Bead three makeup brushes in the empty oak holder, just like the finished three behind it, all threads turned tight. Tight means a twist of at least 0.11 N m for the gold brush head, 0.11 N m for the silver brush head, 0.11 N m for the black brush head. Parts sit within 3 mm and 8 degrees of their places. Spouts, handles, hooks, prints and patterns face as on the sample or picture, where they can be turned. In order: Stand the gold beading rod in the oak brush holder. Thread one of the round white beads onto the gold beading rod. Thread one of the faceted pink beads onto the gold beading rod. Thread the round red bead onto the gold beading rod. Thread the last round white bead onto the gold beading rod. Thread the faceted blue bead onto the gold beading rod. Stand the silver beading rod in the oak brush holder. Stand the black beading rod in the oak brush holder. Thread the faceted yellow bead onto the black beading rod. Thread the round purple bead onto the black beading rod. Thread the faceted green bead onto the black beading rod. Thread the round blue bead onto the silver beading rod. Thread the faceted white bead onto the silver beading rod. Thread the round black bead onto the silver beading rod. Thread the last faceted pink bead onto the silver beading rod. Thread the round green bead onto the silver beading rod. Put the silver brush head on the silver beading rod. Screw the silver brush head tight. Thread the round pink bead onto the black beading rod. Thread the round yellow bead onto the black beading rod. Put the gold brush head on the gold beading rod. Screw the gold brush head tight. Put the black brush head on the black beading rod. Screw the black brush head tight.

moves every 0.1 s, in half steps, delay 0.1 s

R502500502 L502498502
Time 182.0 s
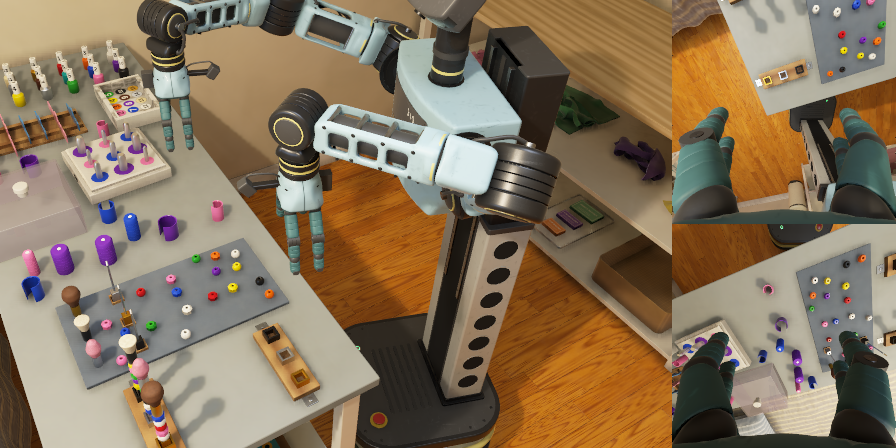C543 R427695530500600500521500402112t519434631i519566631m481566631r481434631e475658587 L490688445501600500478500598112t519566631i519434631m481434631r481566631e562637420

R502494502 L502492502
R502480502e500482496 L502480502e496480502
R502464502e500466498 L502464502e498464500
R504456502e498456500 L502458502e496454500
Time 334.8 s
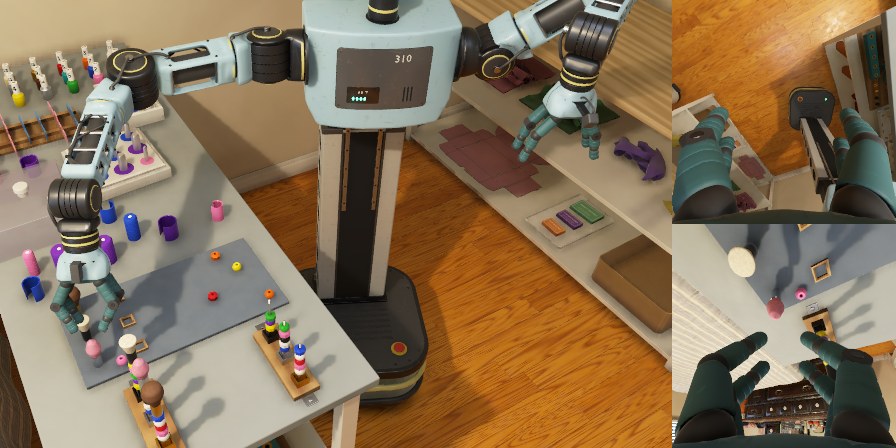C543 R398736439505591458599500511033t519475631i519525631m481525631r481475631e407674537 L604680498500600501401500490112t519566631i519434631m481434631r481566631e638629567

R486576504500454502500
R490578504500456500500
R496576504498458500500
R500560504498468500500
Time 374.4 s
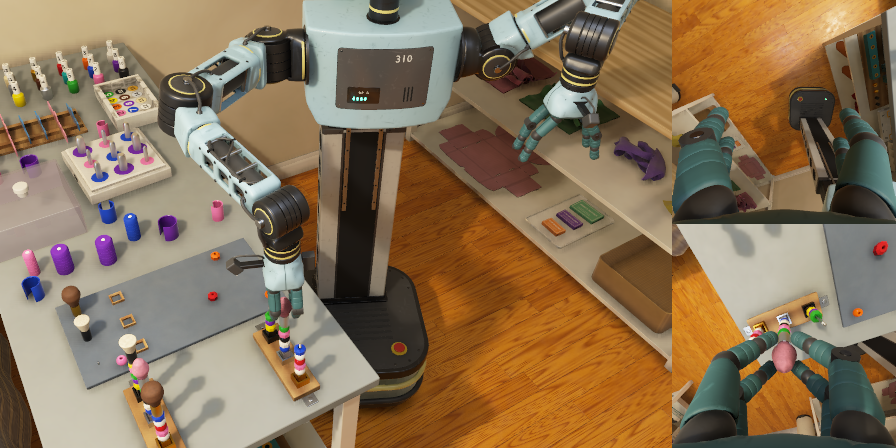C543 R483729443501600500474500596011t519487631i519514631m481514631r481485631e437666505 L604680498500600501401500490112t519566631i519434631m481434631r481566631e638629567

Rt500506500i500494500m500495500r500505500
R498500502500506500500t500505500i500494500m500495500r500505500
R498500502500548500500i500495500m500495500r500505500
R498500502500592500500m500495500r500505500
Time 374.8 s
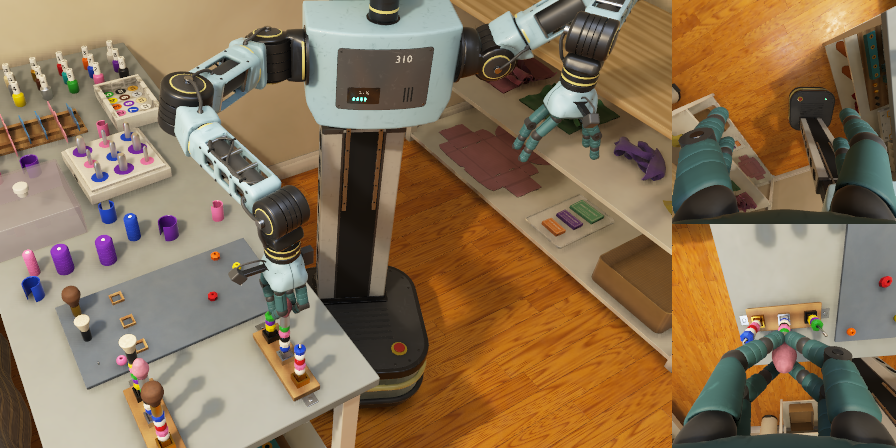C543 R483729443501600500456500590000t519494632i519508632m481509631r481491631e437666505 L604680498500600501401500490112t519566631i519434631m481434631r481566631e638629567

R500498502500620500500t500506498i500493497m500495498r500504498
R500498502500630500500t500506497i500491496m500493497r500506497e504490500
R500498502500634500500t500507496i500490495m500492496r500507496
R500498502500636500500t500508496i500488495m500491496r500509496
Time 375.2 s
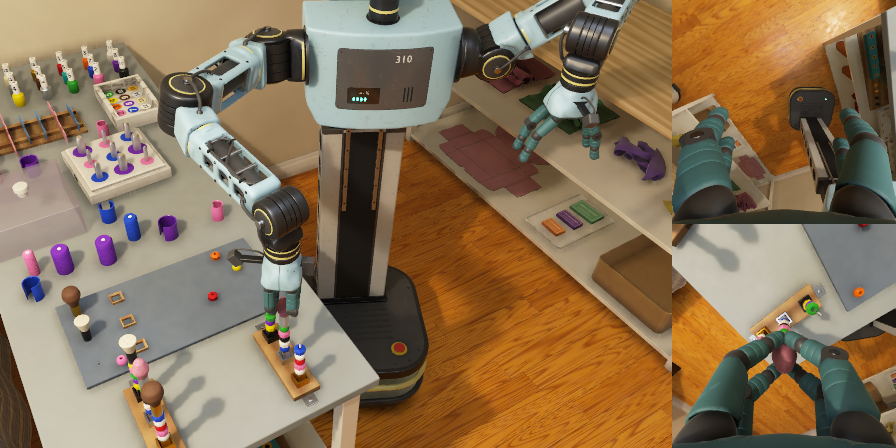C543 R483729443501600500519500598000t519495632i519507632m481507631r481494631e437666505 L604680498500600501401500490112t519566631i519434631m481434631r481566631e638629567

R500498504500634500500t500509495i500485493m500488494r500512494
R500498504500634500500t499510495i500485492m500487493e506494496
R500498502500634500500r500512494
R500498502500634500500m500488494
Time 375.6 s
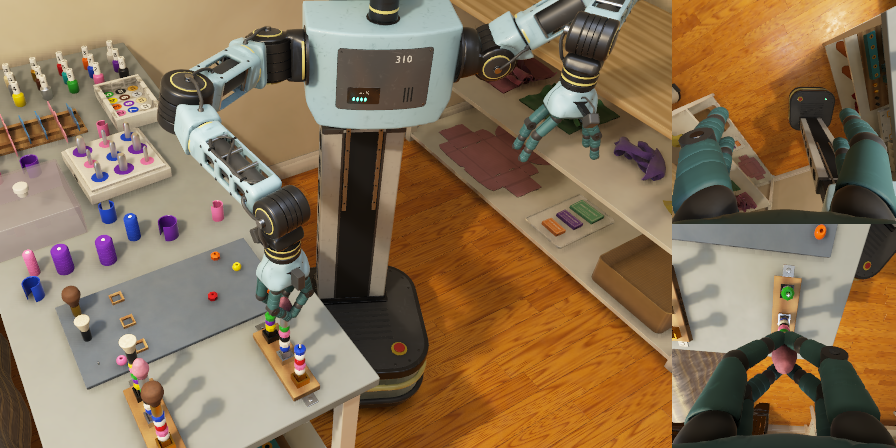C543 R483729443500600499586500552000t519495631i519506632m481506631r481495630e438665505 L604680498500600501401500490112t519566631i519434631m481434631r481566631e638629567

R500498502500634500500e506494498
R498498502500634500500
R498498502500634500500i500485493e508488498
R500498502500634500500
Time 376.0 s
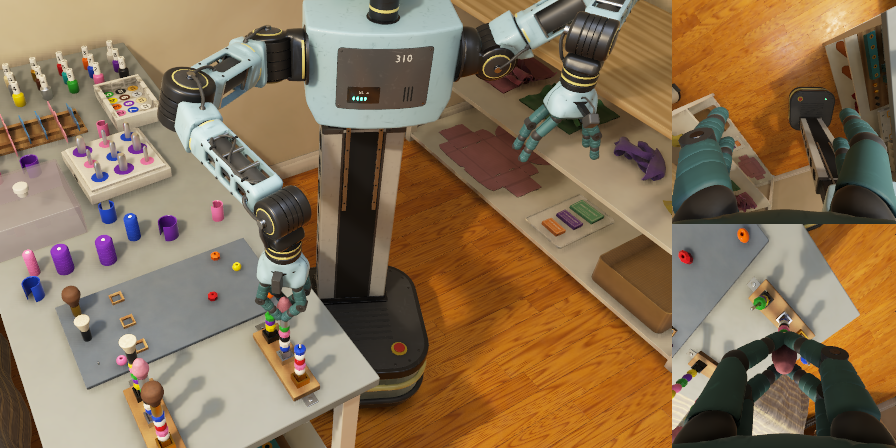C543 R483729443499600500596500471000t519495631i519506631m481506631r481495630e438663505 L604680498500600501401500490112t519566631i519434631m481434631r481566631e638629567

R500498502500634500500
R500498502500634500500e508490498
R498498504500634500500
R498498504498634500500
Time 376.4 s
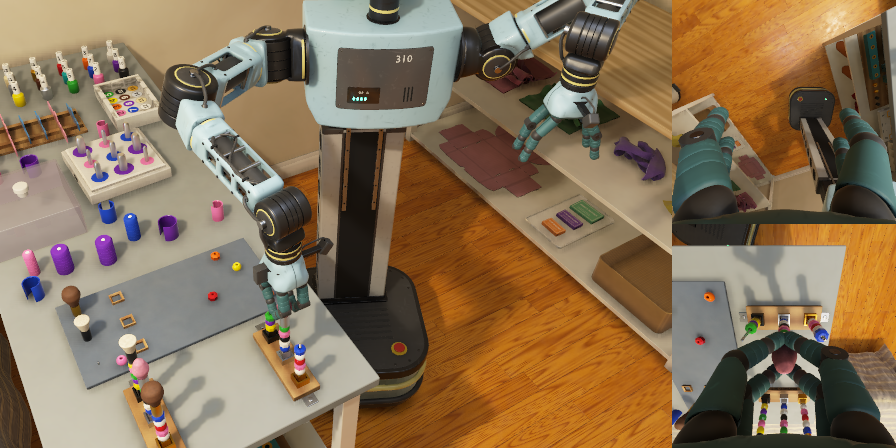C543 R483729443499600500543501410000t519495631i519506632m481506631r481495630e439662504 L604680498500600501401500490112t519566631i519434631m481434631r481566631e638629567

R500498502498634500500
R500498502498634500500e506492498
R500498502500636500500
R500498502500636500500e508488500
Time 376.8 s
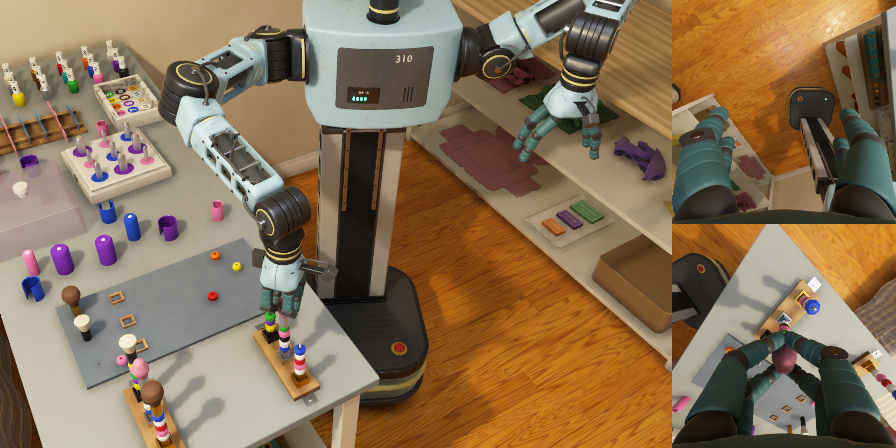C543 R483729443499600500462500407000t519495631i519506632m481506631r481495630e439660505 L604680498500600501401500490112t519566631i519434631m481434631r481566631e638629567

R498498502500634500500
R500498502500634500500
R500498502500634500500e506490500
R500498504498634500500
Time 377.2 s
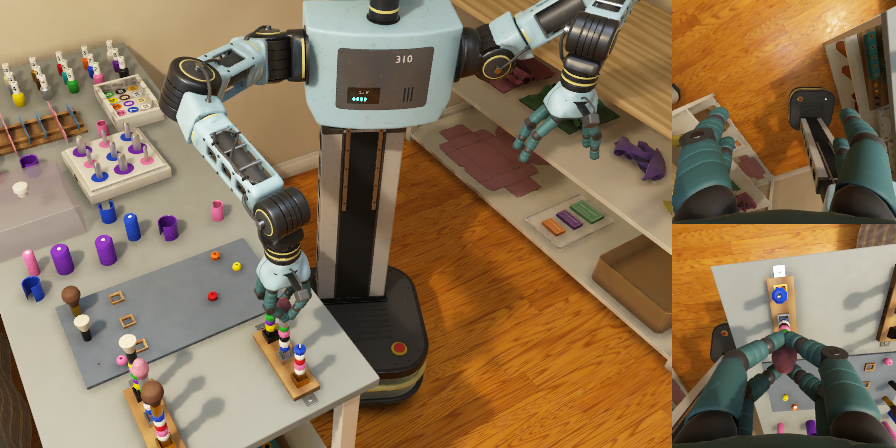C543 R483729443500600501406500466000t519495631i519506632m481506631r481495630e440659505 L604680498500600501401500490112t519566631i519434631m481434631r481566631e638629567

R498498504498634500500e508482500
R498498502500626500500
R500498502500588500500t500504497i500492495m500494496r500506496
R500498502500544500500t500494499i500504498m500505499r500495499
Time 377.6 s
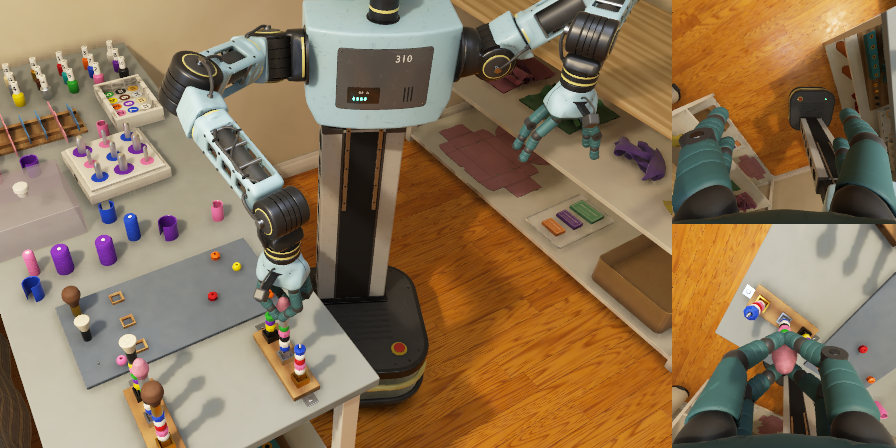C543 R483729443500600500407500537000t518495631i519506632m481506631r481495630e441656505 L604680498500600501401500490112t519566631i519434631m481434631r481566631e638629567

Rt500487500i500512500m500512501r500487501
Ri500513500m500512501r500487501
Ri500512501m500510501
Rt500497500i500505500m500504500
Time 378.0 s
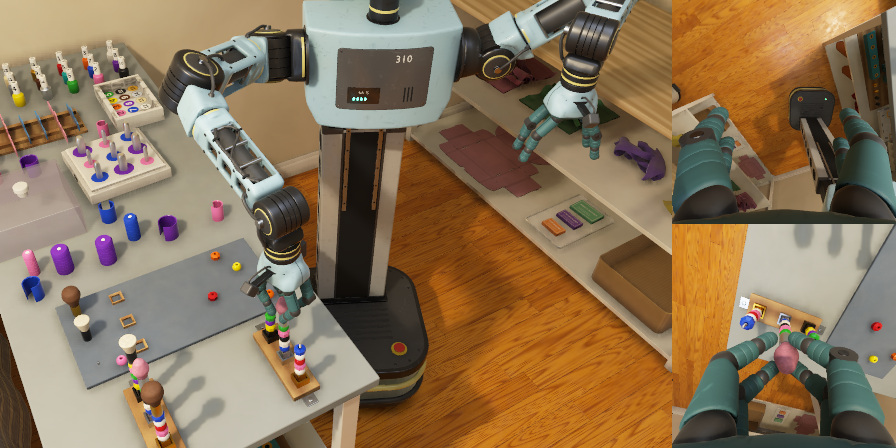C543 R483729443500600500422500562014t519484631i519514631m481515631r481485631e441656505 L604680498500600501401500490112t519566631i519434631m481434631r481566631e638629567

hold
hold
hold
R500498502500454500500
R500498502500408500500
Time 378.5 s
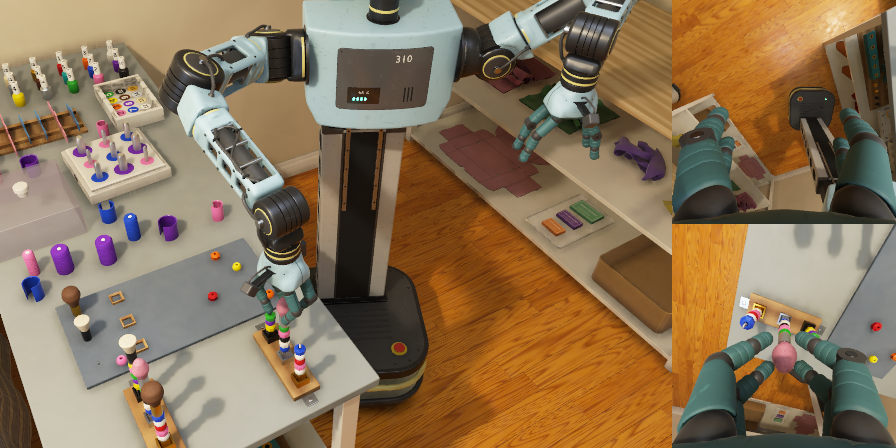C543 R483729443500600500422500562022t519481631i519519631m481519631r481481631e441656505 L604680498500600501401500490112t519566631i519434631m481434631r481566631e638629567

R498498502500376500500e498512498
R498500502500368500500
R498500502500366500500
R498500502500366500500e498512498
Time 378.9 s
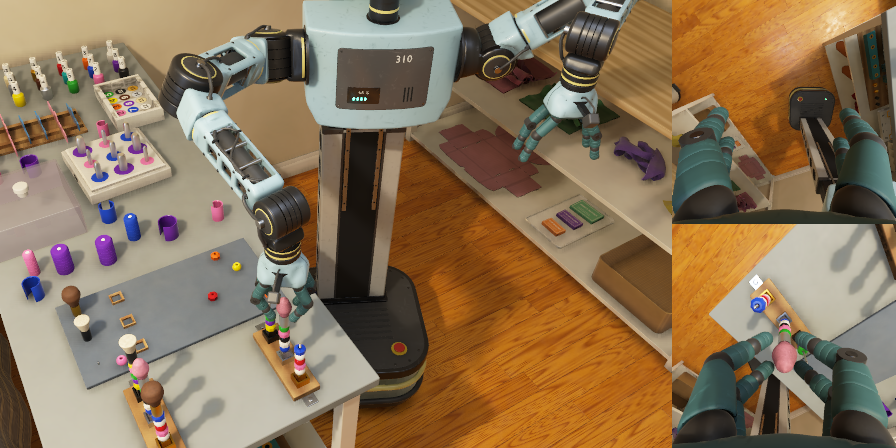C543 R483729443500600501400500502022t519481631i519519631m481519631r481481631e441658505 L604680498500600501401500490112t519566631i519434631m481434631r481566631e638629567

R498498504500366500500
R500498504500366500500e500506498
R500498502500366500500
R500498502500366500500t500494500i500506500m500506500r500494500
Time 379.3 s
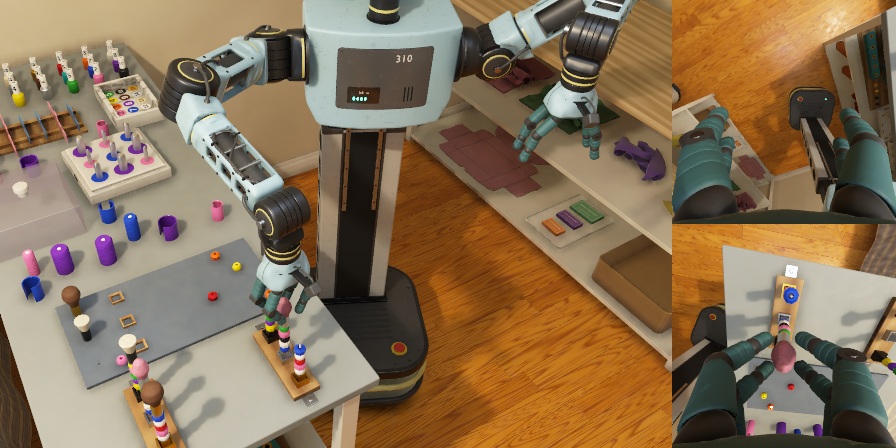C543 R483729443499600501431500427022t519481631i519519631m481519631r481481631e440659505 L604680498500600501401500490112t519566631i519434631m481434631r481566631e638629567

R500500502500366500500t500493500e500510498
R500500502500366498500t500495500
R498498502500366500500
R498498502500374500500e500508498
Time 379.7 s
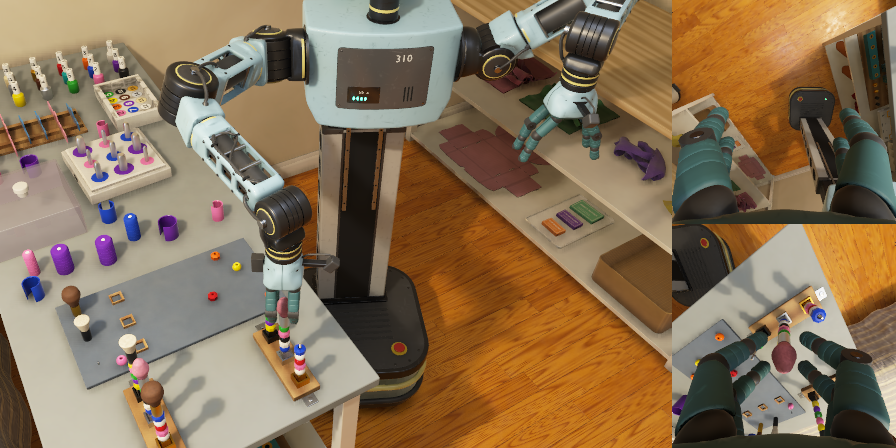C543 R483729443499600500508500400033t519475631i519524631m481524631r481476631e439661505 L604680498500600501401500490112t519566631i519434631m481434631r481566631e638629567

R492498498500412500500r500499500
R484496490500456500500
R480494485
R480494487
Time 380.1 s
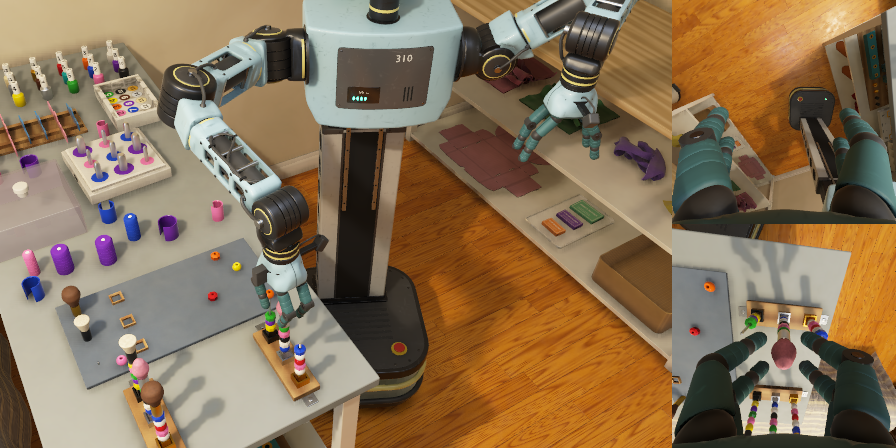C543 R482728442500600500562500422034t519475631i519525631m481525631r481475631e438662505 L604680498500600501401500490112t519566631i519434631m481434631r481566631e638629567

R486494492
hold
hold
Rt500505500i500495500m500495500r500505500
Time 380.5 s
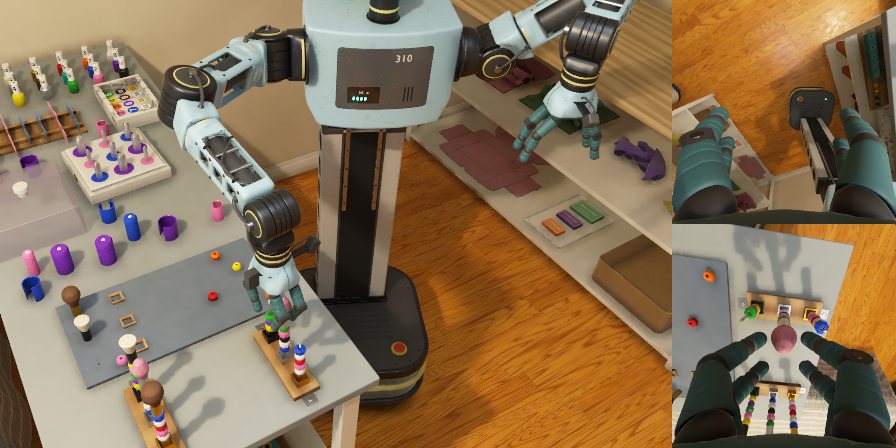C543 R479728440500600500563500422034t519475631i519525631m481525631r481474631e439662505 L604680498500600501401500490112t519566631i519434631m481434631r481566631e638629567

hold
R500500502t500505500i500495500m500495500
Rt500505500i500495500m500495500r500505500
Rt500501500i500499500m500495500
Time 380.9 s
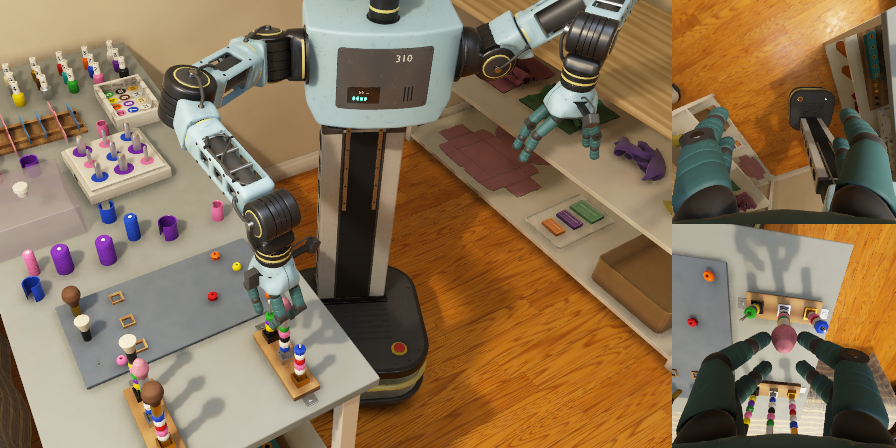C543 R479728440500600500563500422026t519479631i519521631m481521631r481479631e439662505 L604680498500600501401500490112t519566631i519434631m481434631r481566631e638629567

Rm500495500r500504500
Rm500495500r500504500
Rm500495500r500504500
Rm500495500r500504500
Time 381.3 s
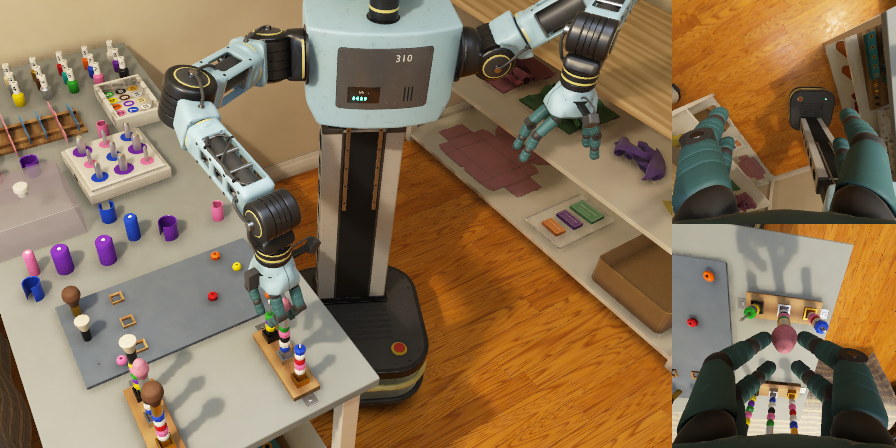C543 R479728440500600500563500422025t519480631i519521631m481515631r481483631e439662505 L604680498500600501401500490112t519566631i519434631m481434631r481566631e638629567

Rm500495500r500504500
Rm500495500r500504500
Rm500495500r500504500
Rm500495500r500504500
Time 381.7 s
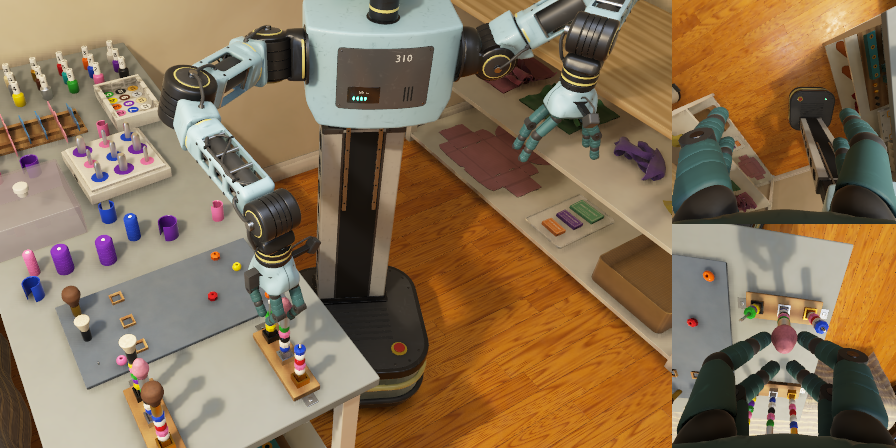C543 R479728440500600500563500422025t519480631i519521631m481509631r481488631e439662505 L604680498500600501401500490112t519566631i519434631m481434631r481566631e638629567

Rr500504500
Rr500504500
Rr500505500
Rt500512496i500483494m500484491r500515492
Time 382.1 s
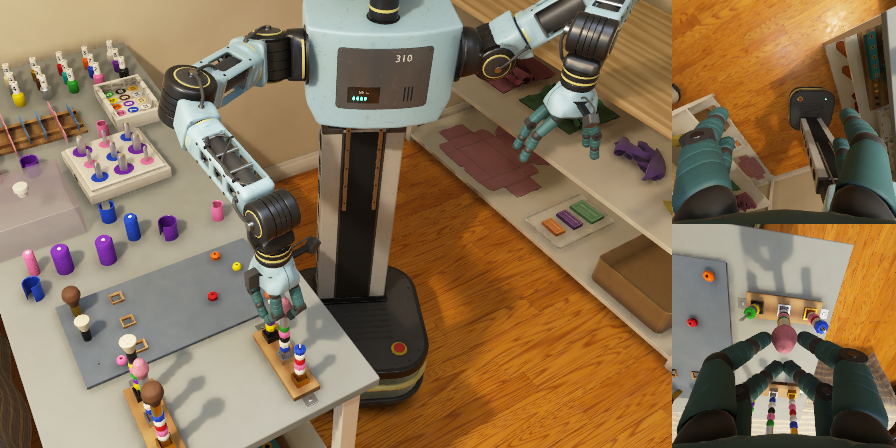C543 R479728440500600500563500422025t519480631i519521631m481506632r481492631e439662505 L604680498500600501401500490112t519566631i519434631m481434631r481566631e638629567

Rt500522490i500467484m500469479r500529480
Rt500530484i500458473m500460466r500538468
Rt500528485
Ri500458473
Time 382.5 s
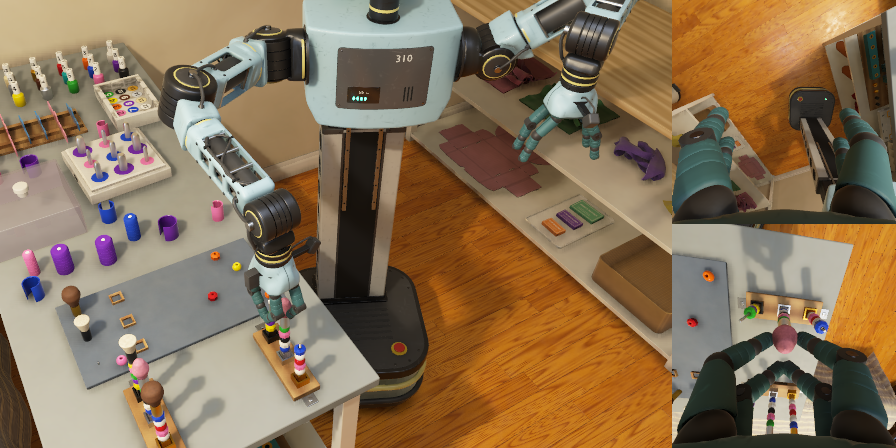C543 R479728440500600500563500422020t519483630i519519631m481504631r481495630e439662505 L604680498500600501401500490112t519566631i519434631m481434631r481566631e638629567

R498502502
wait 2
R500502504500502500500
R498504504500516500500
R496502506500530500500
R496502508500542500500
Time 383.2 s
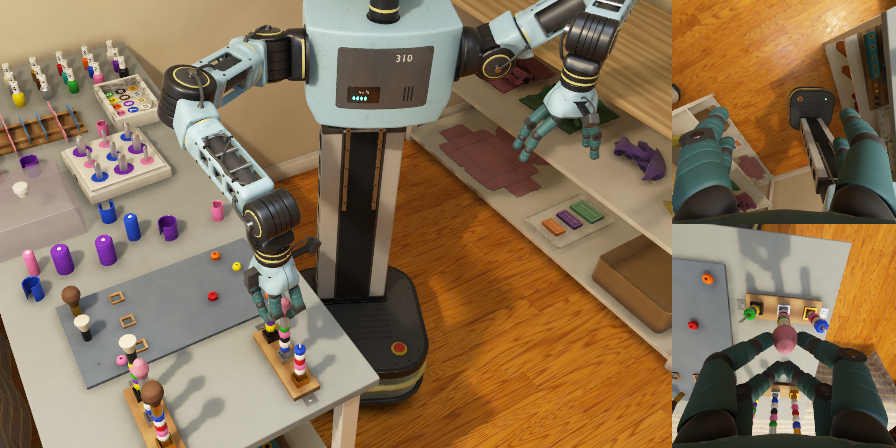C543 R479728440500600500558500419020t518483630i519519631m481504631r481495630e438663505 L605680498500600501401500490112t519566631i519434631m481434631r481566631e638629567

R496502510500546500500
R496502510500546500500e498494502
R496502510502546502500e502490502
R496502510502548502500
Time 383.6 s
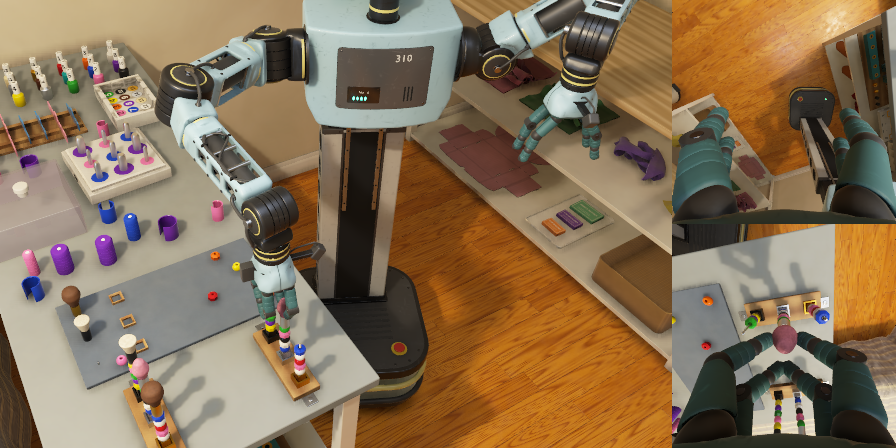C543 R479728441500600499534499406020t518483630i519519631m481504631r481495630e437662505 L604680498500600501401500490112t519566631i519434631m481434631r481566631e638629567

R498502510502548500500
R498502510500546500500
R498502510500546500500
R498502510500546500500
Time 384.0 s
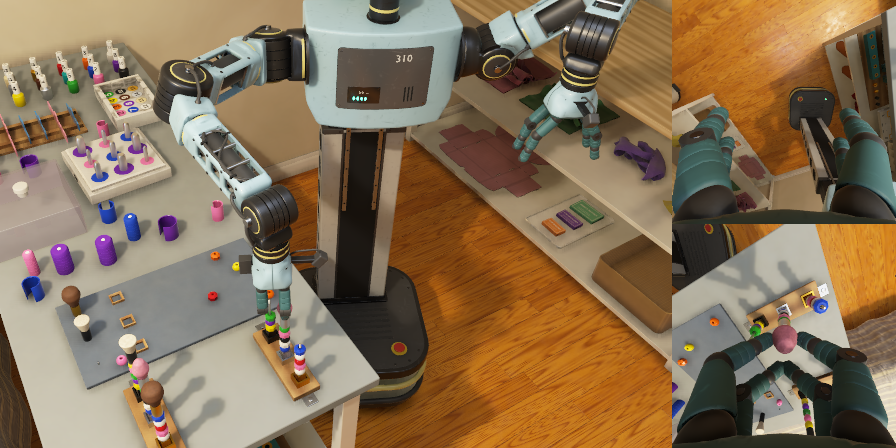C543 R478728443500600500506500400020t518483630i519519631m481504631r481495630e437661506 L604680498500600501401500490112t519566631i519434631m481434631r481566631e638629567

R500502510500548500500
R500502510500548500500
R500502510502548502500e504492500
R500502510502546500500
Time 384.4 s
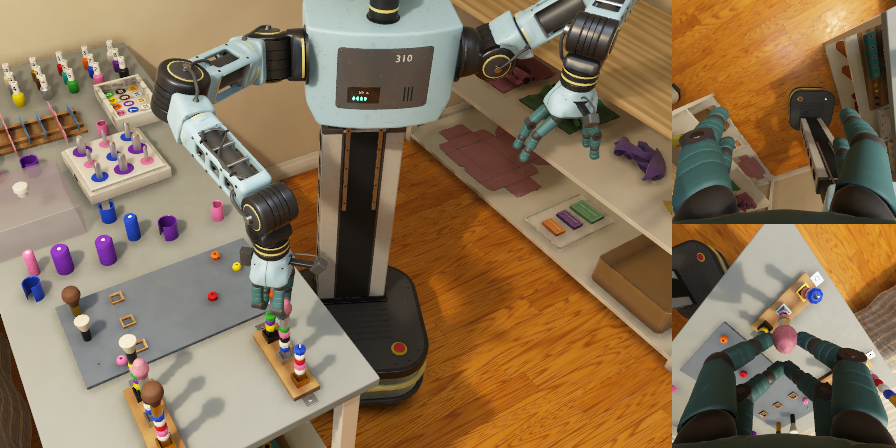C543 R478728444500600500478500403020t518483630i519519631m481504631r481495630e435661507 L604680498500600501401500490112t519566631i519434631m481434631r481566631e638629567

R502502510502546500500
R502502510500546500500
R502502510500548500500
R504502510500548500500t500526487i500458472
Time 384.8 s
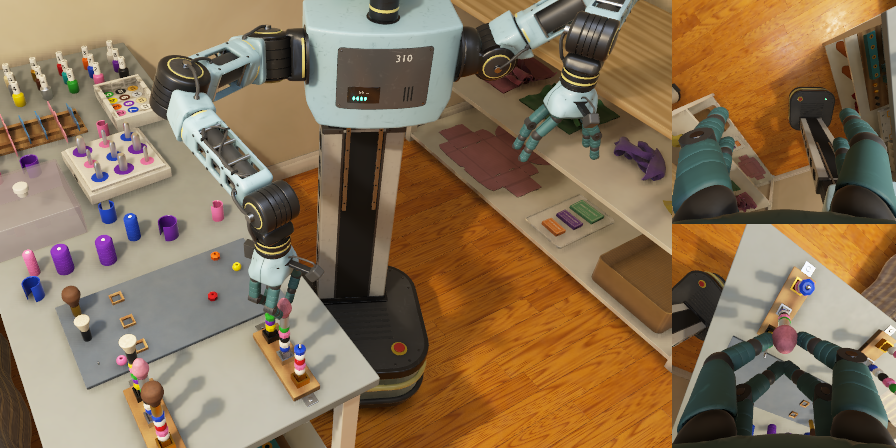C543 R479728445500600500451500413020t518483630i519519631m481504631r481495630e435660507 L604680498500600501401500490112t519566631i519434631m481434631r481566631e638629567

R504502510502548500500
R504502508502548500500
R504502508502548500500e506494498
R504502508500546500500e506492498
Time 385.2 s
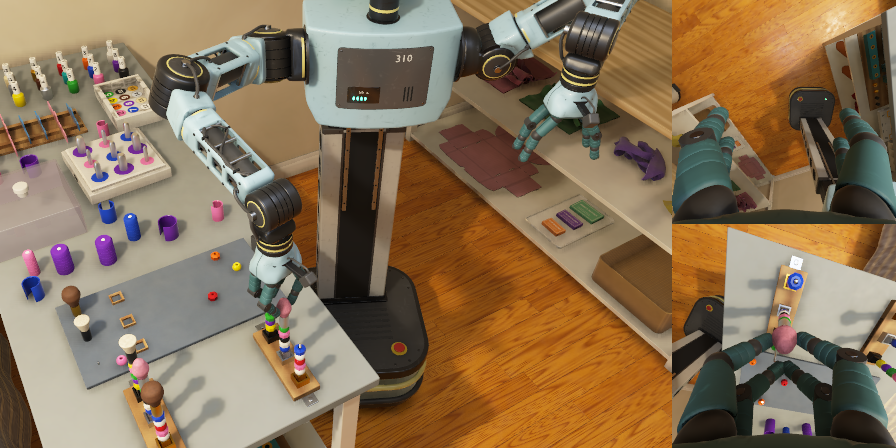C543 R480728446500600500428500430020t518483630i519519631m481504631r481495630e435659507 L604680498500600501401500490112t519566631i519434631m481434631r481566631e638629567

R506502508500546500500e506492498
R506502506500548500500
R506502506502548500500
R506502506502548500500
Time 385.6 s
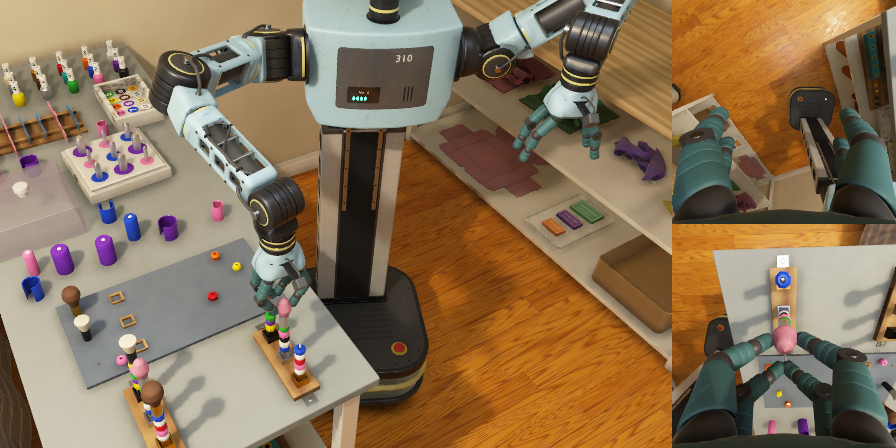C543 R481728447500600500412500453020t517483630i519519631m481504631r481495630e435658507 L604680498500600501401500490112t519566631i519434631m481434631r481566631e638629567

R506502506502548500500
R506502504500548500500
R506502504500544500500
R504502504500530500500
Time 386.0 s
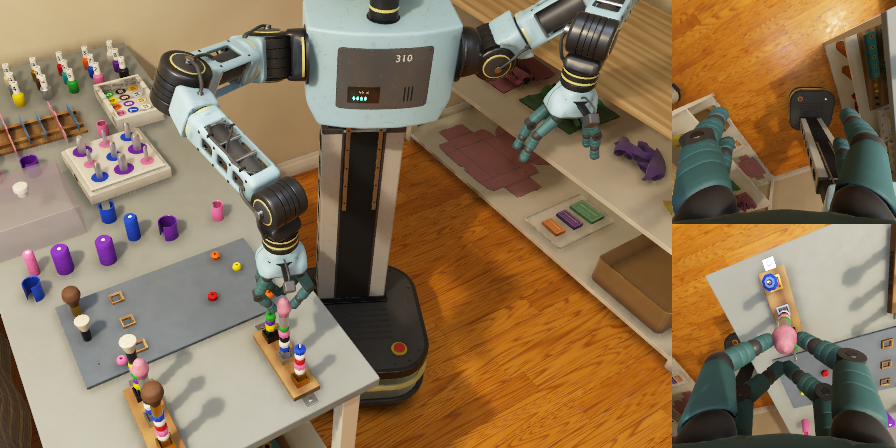C543 R482728447500600500402500480020t517483630i519519631m481504631r481495630e436657507 L605680498500600501401500490112t519566631i519434631m481434631r481566631e638629567

hold
Rt502526487i499458472
Ri499458472
Ri499458472
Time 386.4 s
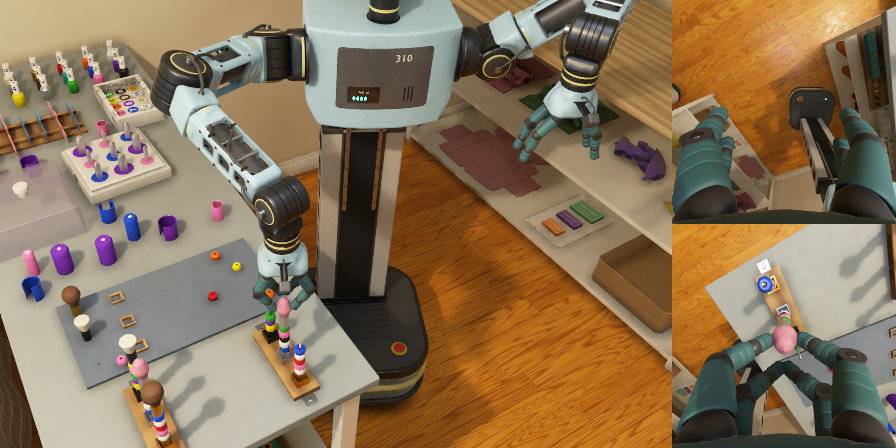C543 R482728448500600500401500489020t518483630i519519631m481504631r481495630e436657507 L604680498500600501401500490112t519566631i519434631m481434631r481566631e638629567

Rt501520491i499466481m500469477r500529479
Rt500507498i499487496m500488494r500511495
Rt500499500i500501500m500501500r500499500
Rt500497500i500503500m500503500r500497500
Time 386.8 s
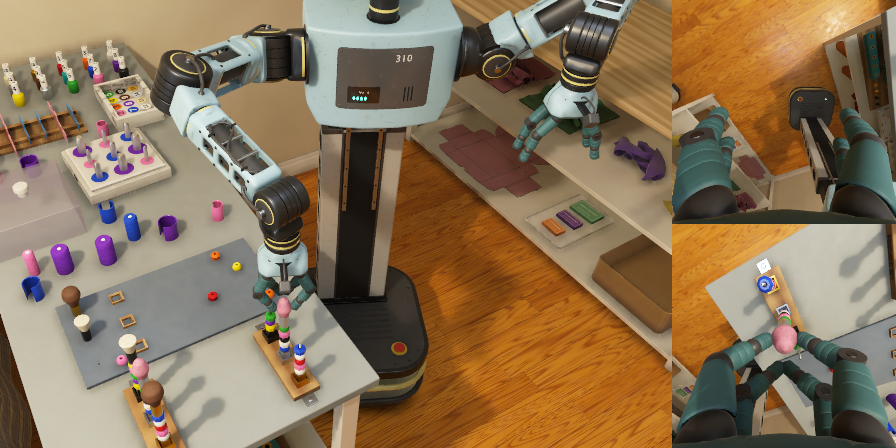C543 R482728448500600500401500489021t518482630i519519631m481504631r481494631e436657507 L604680498500600501401500490112t519566631i519434631m481434631r481566631e638629567

Rt500496500i500505500m500505500r500496500
Rt500490500i500510500m500519500r500484500
R500500502500502500500t500490500i500508500r500484500
Rt501497501i500502500
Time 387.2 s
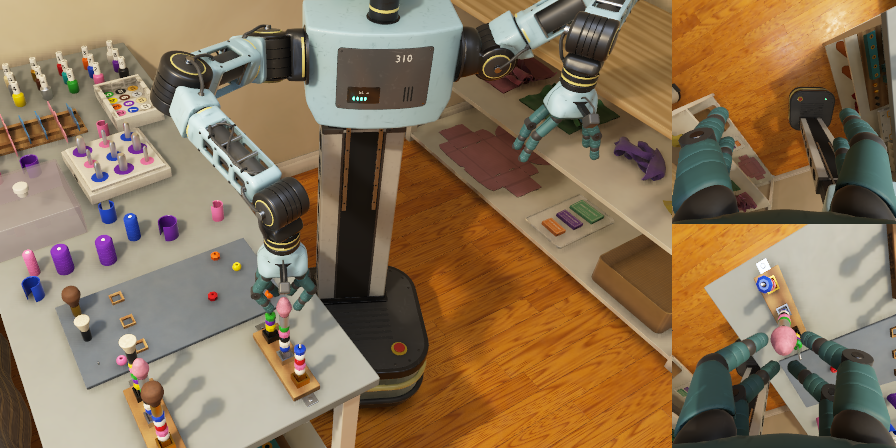C543 R482728448500600500401500490037t518474630i519527631m481516632r481484631e436657507 L604680498500600501401500490112t519566631i519434631m481434631r481566631e638629567

Rt501503501i500497500
Rr500497500
Rt500502500i500498500
R498498502
R498494502
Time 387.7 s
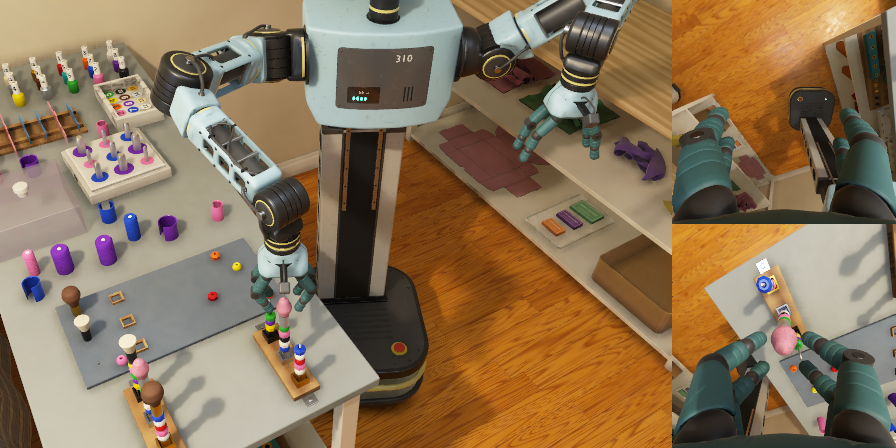C543 R483728448500600500400500491035t519475631i519526631m481525631r481475631e436657507 L604680498500600501401500490112t519566631i519434631m481434631r481566631e638629567

R500478504
R500460504e504480504
R500450502
R500452502500492500500
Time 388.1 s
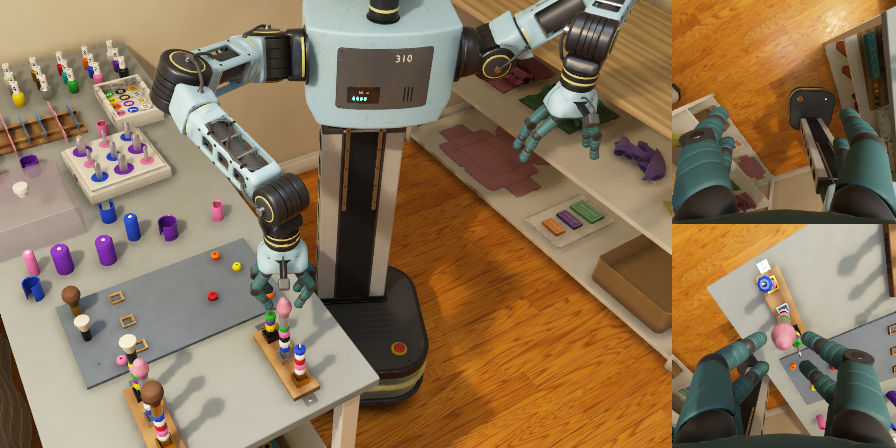C543 R482725448500600500400500491035t519475631i519526631m481525631r481475631e436656508 L604680498500600501401500490112t519566631i519434631m481434631r481566631e638629567

R500468502500454500500
R500486502500412500500
R498496502500382500500e500510496
R498500502502372500500
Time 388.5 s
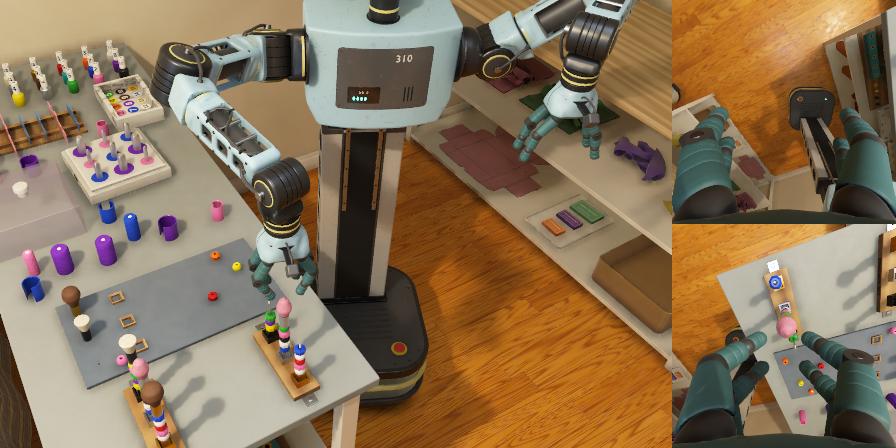C543 R483719448500600500406500467035t519475631i519526631m481525631r481475631e436654508 L605680498500600501401500490112t519566631i519434631m481434631r481566631e638629567

R500498502500370500500
R500498502500378500500e500508498
R500500502500416500500
R498500502500458500500
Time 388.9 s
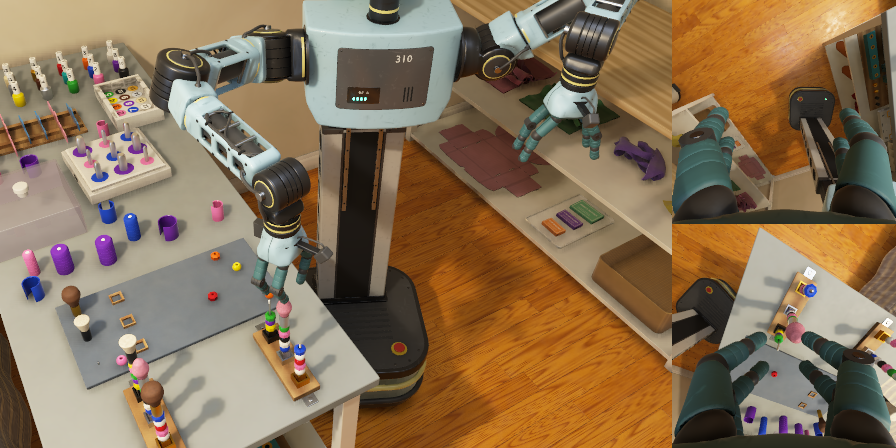C543 R483719448500600500457500410035t519475631i519526631m481525631r481475631e436656508 L604680498500600501401500490112t519566631i519434631m481434631r481566631e638629567

hold
hold
hold
R492484502498488504500t500504500i500496500m500496500r500504500
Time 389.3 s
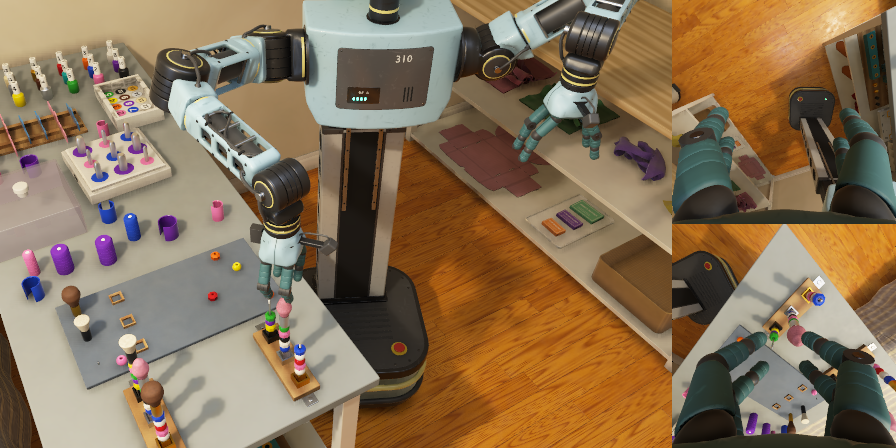C543 R482719448500600500475500403035t519475631i519526631m481525631r481475631e436656508 L604680498500600501401500490112t519566631i519434631m481434631r481566631e638629567

R480472499494476510500t500506498i500491498m500490497r500509498
R458484499492468514500t500503500i500496500m500497500r500503500
R438510500492464516500t500506498i500490497m500490497r500509497
R424530498492462516500t500499501i500501501m500501501r500499501
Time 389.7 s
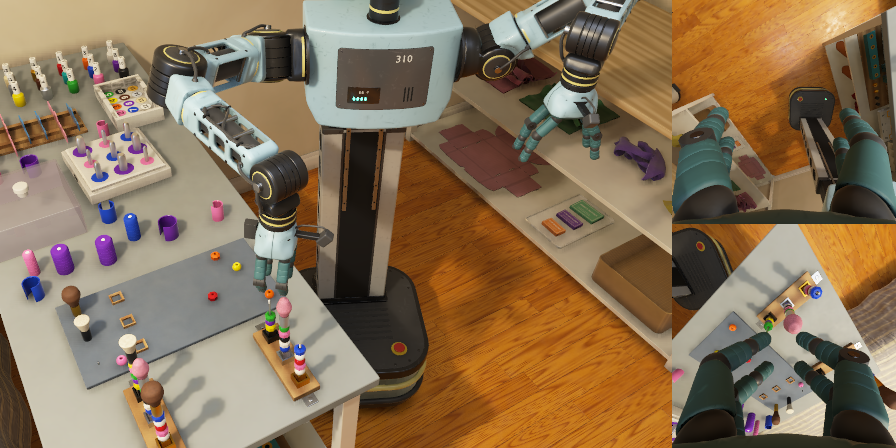C543 R478716447494600496489496401025t519479630i519520630m481519630r481480630e434655509 L605680498500600501401500490112t519566631i519434631m481434631r481566631e638629567

R416540498492460516500m500503501r500497501
R414544500492460518500r500496502e461510527
R416544500492460518500
R418542500492460518500
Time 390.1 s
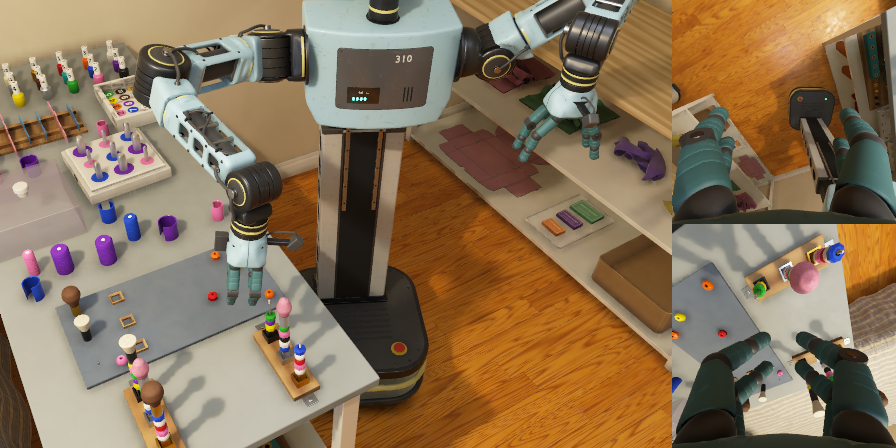C543 R463724446486598489515491402026t519479631i519520631m481521631r481479631e427658514 L604680498500600501401500490112t519566631i519434631m481434631r481566631e638629567

R418544502492460516500i500501500
R416544502492460516500
R416544502492462516500
R416544500490462518500
